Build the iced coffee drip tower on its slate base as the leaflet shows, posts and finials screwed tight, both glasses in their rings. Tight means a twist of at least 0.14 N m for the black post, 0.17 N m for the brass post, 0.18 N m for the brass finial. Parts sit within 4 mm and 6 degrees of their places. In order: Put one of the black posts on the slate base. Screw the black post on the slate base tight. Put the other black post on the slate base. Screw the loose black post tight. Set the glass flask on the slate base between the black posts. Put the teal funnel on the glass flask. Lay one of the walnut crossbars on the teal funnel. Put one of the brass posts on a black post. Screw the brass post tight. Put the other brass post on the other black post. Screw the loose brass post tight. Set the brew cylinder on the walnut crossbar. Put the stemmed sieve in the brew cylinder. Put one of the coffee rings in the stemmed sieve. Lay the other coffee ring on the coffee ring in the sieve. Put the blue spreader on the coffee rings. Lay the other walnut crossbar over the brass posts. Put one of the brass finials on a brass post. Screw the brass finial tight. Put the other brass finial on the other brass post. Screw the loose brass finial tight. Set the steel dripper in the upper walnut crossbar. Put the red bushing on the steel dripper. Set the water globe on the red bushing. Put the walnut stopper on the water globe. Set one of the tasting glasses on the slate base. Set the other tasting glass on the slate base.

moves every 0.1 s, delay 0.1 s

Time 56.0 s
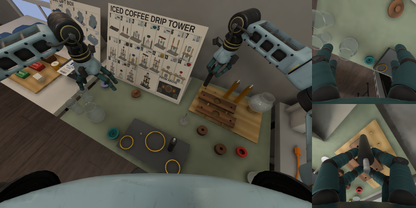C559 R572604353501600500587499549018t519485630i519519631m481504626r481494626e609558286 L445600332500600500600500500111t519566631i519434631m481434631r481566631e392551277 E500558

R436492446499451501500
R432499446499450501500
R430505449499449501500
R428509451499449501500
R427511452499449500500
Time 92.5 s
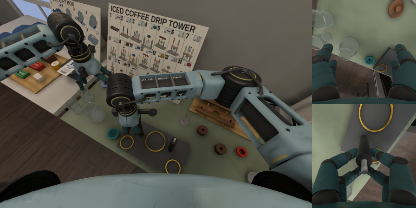C559 R483617294500600500501500400018t519484630i519517631m481505626r481496626e559566301 L445600332500600500600500500111t519566631i519434631m481434631r481566631e393551277 E500558

hold
R501499500500506500500
R501499500500511500500
hold
R501499500500506500500t500529484i500456468
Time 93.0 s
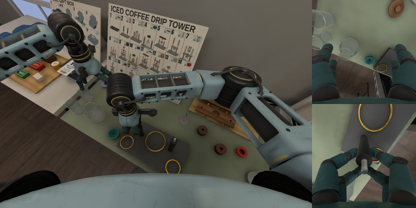C559 R483617294500600500493500400018t518484630i519517631m481505626r481496626e559566301 L445600332500600500600500500111t519566631i519434631m481434631r481566631e393551277 E500558

hold
hold
hold
R501499499500503500500
R501499499501505500500
R501499499501505500500
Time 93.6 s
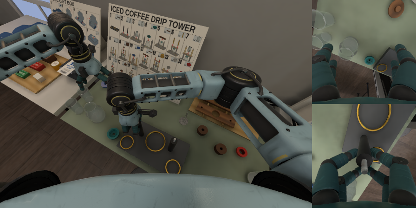C559 R483617294500600500490500401018t518484630i519517631m481505626r481496626e559566301 L445600332500600500600500500111t519566631i519434631m481434631r481566631e393551277 E500558

hold
R501499499500502500500
hold
hold
R501499499500503500500
R501499500500505500500
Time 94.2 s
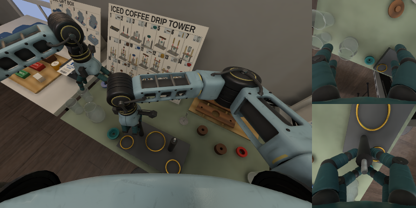C559 R483617295500600500487500401018t518484630i519517631m481505626r481496626e559567301 L445600332500600500600500500111t519566631i519434631m481434631r481566631e393551277 E500558

R501499500500505500500
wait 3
Rt501522489i499464478m500476484r500524483
Rt500508497i500486495m500491495r500509495
Rt500499500i500501500m500501500r500499500
Rt500497500i500503500m500503500r500497500
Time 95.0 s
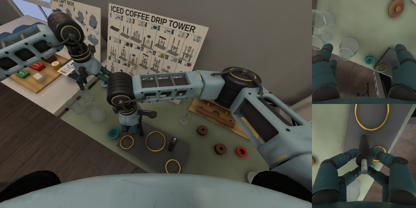C559 R483617295500600500483500401020t518482630i519518631m481507627r481495627e559567301 L445600332500600500600500500111t519566631i519434631m481434631r481566631e393551277 E500558

Rt500495500i500505500m500504500r500495500
Rt501490501i500509500m500514503r500484503
Rm500516504r500483504
Rt501495501i500505500m500515503r500485503
Rt500499500m500509502r500490502
